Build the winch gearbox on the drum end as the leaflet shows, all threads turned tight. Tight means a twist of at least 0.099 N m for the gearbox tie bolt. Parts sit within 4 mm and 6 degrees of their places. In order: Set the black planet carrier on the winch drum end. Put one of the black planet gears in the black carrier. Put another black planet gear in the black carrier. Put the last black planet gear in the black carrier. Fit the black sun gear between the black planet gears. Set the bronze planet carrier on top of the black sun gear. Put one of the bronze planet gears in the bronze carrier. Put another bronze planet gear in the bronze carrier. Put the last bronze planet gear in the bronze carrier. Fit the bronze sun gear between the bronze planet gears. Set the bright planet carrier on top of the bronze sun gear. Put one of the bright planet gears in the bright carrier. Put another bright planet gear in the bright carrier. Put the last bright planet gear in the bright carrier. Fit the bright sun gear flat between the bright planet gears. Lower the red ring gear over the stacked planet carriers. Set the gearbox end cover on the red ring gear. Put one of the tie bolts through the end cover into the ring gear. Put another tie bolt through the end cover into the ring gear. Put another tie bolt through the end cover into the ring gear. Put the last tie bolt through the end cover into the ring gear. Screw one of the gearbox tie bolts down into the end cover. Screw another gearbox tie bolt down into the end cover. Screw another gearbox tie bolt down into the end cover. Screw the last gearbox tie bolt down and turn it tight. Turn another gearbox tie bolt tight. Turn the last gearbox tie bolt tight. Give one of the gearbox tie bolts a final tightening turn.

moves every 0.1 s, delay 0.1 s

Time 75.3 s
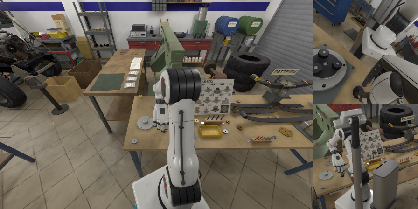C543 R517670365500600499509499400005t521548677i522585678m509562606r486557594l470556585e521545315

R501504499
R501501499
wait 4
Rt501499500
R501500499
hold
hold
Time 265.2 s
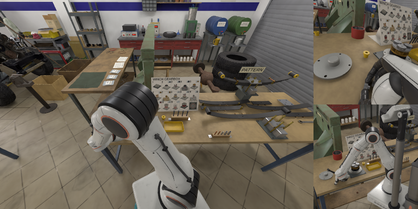C543 R433682361470591529569500572005t524548654i525587656m509562605r486557594l470555585e490543289

Rt500501500
Rt500498500i500499500
Rt500500499i500499499m500500499r500500499l500500499
Rt501503498i501497498m500499495r500500496l500500496
Rt501505498i501496498l501501496
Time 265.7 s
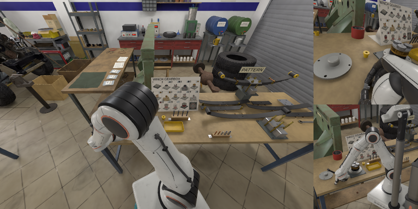C543 R433682361470591529569500572004t524548654i525584656m509562604r486557593l470555584e490543289

Rm500500495r500500496l501501496
Rt500503500m500500495r500500496l501501496
Rt500501500i500498500r500500496
Rm500500496r500501496l500501497
Rm500501497r499501497
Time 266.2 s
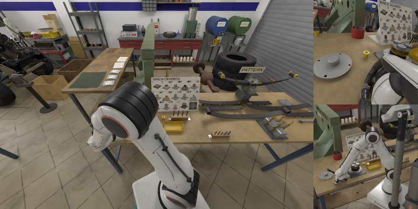C543 R433682361470591529569500572002t525549654i526583656m509562596r486557586l470557577e490543289

R501499500m500501499r499502498
R501496500
R501493500499500499500
R501493500496500496500
R501495500494500493500
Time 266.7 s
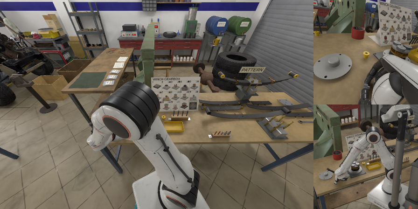C543 R433680361471592528569500572003t525548654i526583656m509563594r486559584l470558576e491543289

R501496501492500491500t500503499i500497499
R500497501490500490500
R500497501489500490500
R500497501489500489500t501504499i501496498m500500499r500501499l500500499
R500497501489500489500m500501497r500501498l500501498
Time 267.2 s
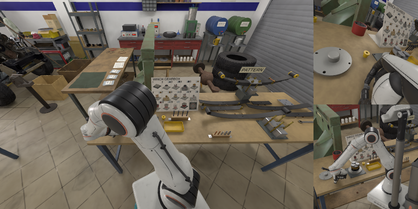C543 R434679361488599512570500572003t524549654i525583657m509563594r486559584l470558576e489544291

R500498501489500489500t501505499i501495498m500501496r500501497l500501498
R501499501490500490500r500501497l500501498
R500499501490499490500t501505498m500500498
R500499501489499489500t501506498i501494498
R500499501489500489500t500504498i500496498r499501499l501500499
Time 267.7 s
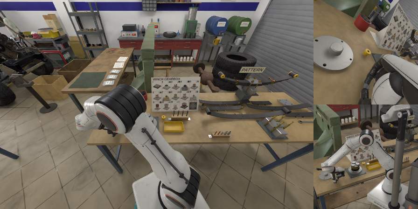C543 R435678360509599492569500572002t525549654i526582656m509564590r486561580l469559573e482550297

R500500501490500490500t500504499i500497499r499500500l501500500
R501500501490500490500t500504498i501496498m500500501
R501500501489500489500t501505498i501495498m500501500
R500500501489500489500t501506498r500501499
R500500501490500489500i501494497m500500499
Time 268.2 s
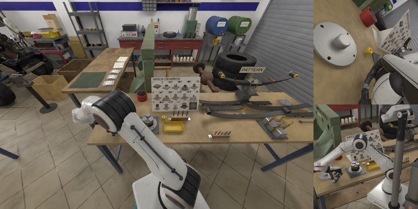C543 R435678359529592472570500572003t525549654i526582657m509564590r485560580l469559573e473560305

R501501500490499489500l500500499
R501502500489499489500
R500501501489500489500
R501501501489500489500
R501502501490500490500
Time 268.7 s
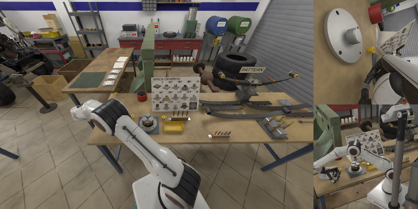C543 R436678359547576455569500572002t525549655i526582656m509564589r485561580l468559572e464574312

R501502500491500491500
R501501500493500493500
hold
R502500500499500499500
Rt501504498i501496498
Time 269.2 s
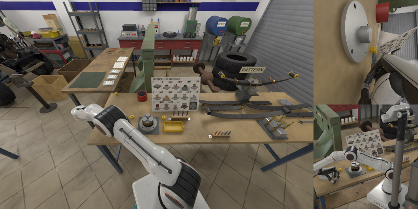C543 R436678359555565447570500572002t525549655i526582656m509564589r485561580l468559572e459587316

Rt500503499i500498499m500500501r500500501l501500501
Rm500499503r500499502l501499503
Rm500499504r500499503
R501498499m500499504r500499503l501499503
hold
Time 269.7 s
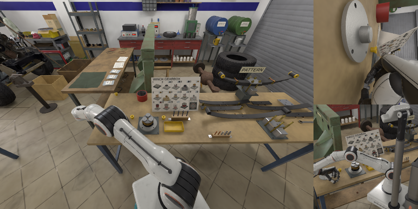C543 R436678359555564447570500572002t524549655i525583657m509563593r486560582l469558575e459587316

hold
hold
R502502499
R502505499
R501505499
R501503500
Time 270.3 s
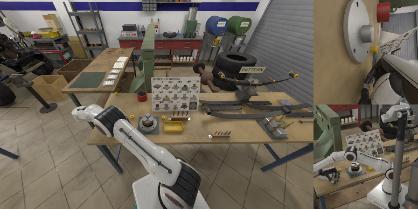C543 R436679358555564447570500572002t524549655i525583657m509562594r486560584l469558576e459587316

hold
Ri501496499
Rt501504498i501496498m500500499r500500499l501500499
Rt501505498i501495498m500501497r500500498l501501498
Ri501494498r500501497
Rt501506498i501494498m500501497r500501497l500501498
Rt501505498i501496498
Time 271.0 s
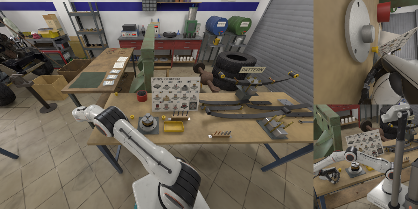C543 R436680359555564447570500572002t524549655i526583657m509563591r486560582l469558574e458588317

R501500499t500502499i500499499m500500501r500500501l500500501
Rt500499500i500501500r500499502
Rt500498500i500501500
Rt500498500i500502500
Rt500498500i499503500
Rt500495500i499507500m500499502r500499502l501499501
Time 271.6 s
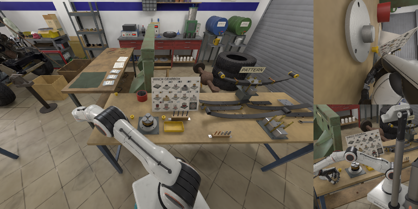C543 R436680359555564447570500572005t524547655i525584656m509563592r486560583l469558575e458588316

Rt501494500i499507500m500499507r500498506l501498505
Rt501495500i499506500m500499510r500498507l500500505
Ri499503501m499500508r500499506l500500504
Rt501498501i500499501m499500506l500500502
Rr500500503l500500502
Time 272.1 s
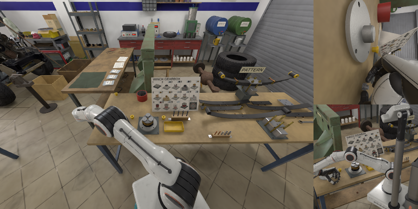C543 R436680359555564447570500572014t524542654i524592656m509562602r486557590l469557580e458588316

Rt501502500i500499499r500500503l501498504
Rt501505499i501497498m501500500r500500501l501499502
Rt501507499i501496498m500500496r500500496l501500498
Rt501507498i501495498m500500495l501501496
Rm500500495r500500496l501501496
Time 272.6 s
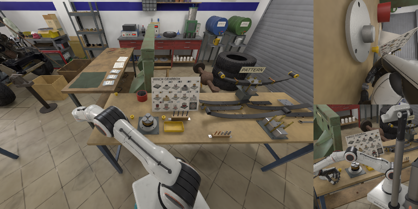C543 R436680358555564447570500572009t524545654i525589655m509562603r486557592l470556582e458588316

Rt500496502i499502502m500500503r500500503l500499504
Rm500500503r500500503l500498504
Rt499493502m500500503r500500503
Rt500495501i500501500m500500503r500500502l500500502
hold
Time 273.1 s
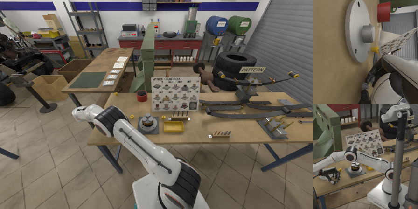C543 R436680359555564447570500572010t524544654i525590657m509562602r486557592l470555583e458588316

hold
hold
R501488500t501499501
R501476500t501501500
R502472499504500504500t500503500i500499500
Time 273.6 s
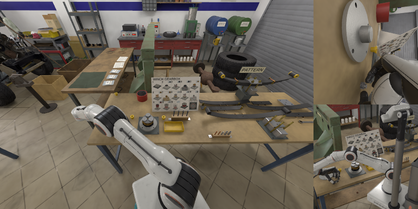C543 R436677359555564447570500572013t524541655i525590656m509561605r486557594l469555585e459587316

R503476498508500507500
R503483498511500510500
R502491498512500512500
R502495498513501513500
R502495498514501514500
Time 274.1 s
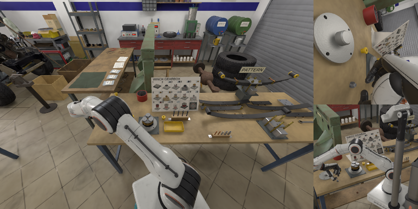C543 R436669359543581459570500572010t524544655i525590656m509561605r486557594l469555585e467570310

R503495498513500514500
R503495497513500514500
R503495497514501514500
R503495497514501513500
R503495498514501513500
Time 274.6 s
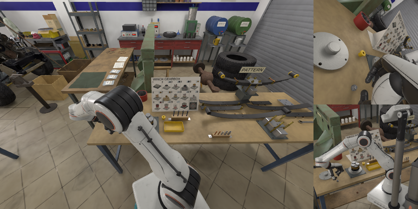C543 R436668359519596481570500571010t524544655i525590656m509561605r486557594l469555585e479553300

R503496498513501512500
R503497498510500510500
R502498498507500507500
R502498499504500504500
hold
